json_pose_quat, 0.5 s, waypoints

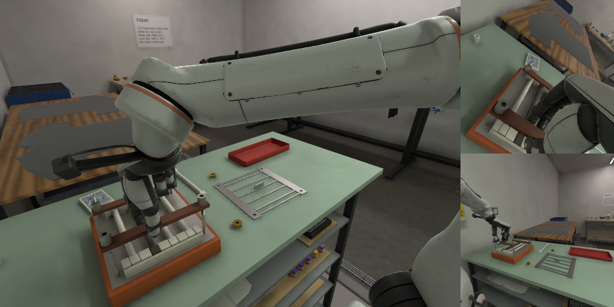R 455 270 146, -2 -1 -100, 100 -3 -2, 19, tips 21 45 176, 34 85 178, 9 86 178, -14 61 79, -31 59 72. Base. Camera 57 355 468, 73 -53 -42, -60 -80 -2
{"arm": {"position": [0.455, 0.270, 0.146], "rotation": [0.004, -0.716, -0.698, 0.011], "gripper": 0.019, "thumb": [0.021, 0.045, 0.176], "index": [0.034, 0.085, 0.178], "middle": [0.009, 0.086, 0.178], "ring": [-0.014, 0.061, 0.079], "little": [-0.031, 0.059, 0.072]}, "base": [0.000, 0.000, 0.000]}

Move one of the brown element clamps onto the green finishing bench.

{"arm": {"position": [0.458, 0.203, 0.169], "gripper": 0.004, "thumb": [0.023, 0.063, 0.171], "index": [0.032, 0.074, 0.175], "middle": [0.008, 0.078, 0.175], "ring": [-0.014, 0.062, 0.079], "little": [-0.030, 0.059, 0.073]}}
